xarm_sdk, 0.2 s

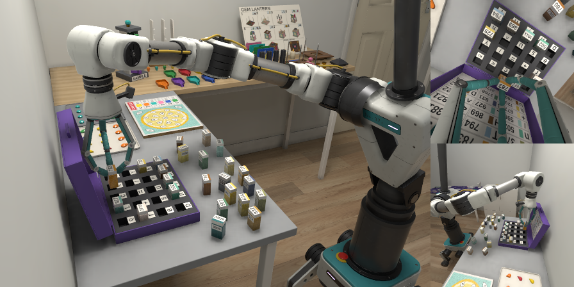R 822 -208 114, -1 0 -100, 7 100 0, 18, tips 0 -14 198, 14 8 199, -14 8 198. Base. Camera 947 534 594, -42 -76 -49, -88 47 3
arm.set_servo_cartesian([821.6, -207.8, 113.9, -180.0, -0.4, 175.9])
arm.set_gripper_position(87)
arm.move_thumb(0.0, -14.0, 197.9)
arm.move_index(14.1, 7.5, 198.7)
arm.move_middle(-14.0, 7.7, 198.3)
base.move(0.0, 0.0, 0.0)

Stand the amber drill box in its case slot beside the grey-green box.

arm.set_servo_cartesian([822.6, -208.5, 111.4, -180.0, -0.1, 175.9])
arm.set_gripper_position(15)
arm.move_thumb(0.0, -7.9, 195.9)
arm.move_index(1.1, 2.1, 193.8)
arm.move_middle(-1.2, 2.6, 193.6)
base.move(0.0, -0.1, 0.0)
